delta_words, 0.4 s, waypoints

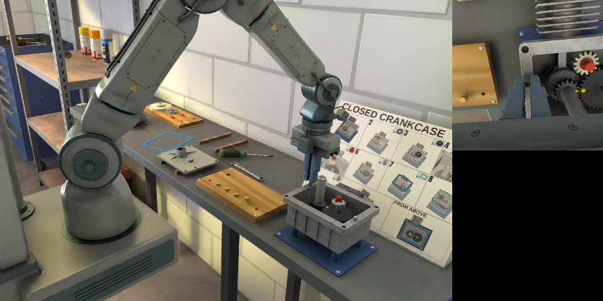R 218 441 852, 0 100 1, 64 0 -77, 6. Base. Camera 582, 1 40 92, 100 -2 0

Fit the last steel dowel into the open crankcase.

R down 12 near 1 close 6 B500500500
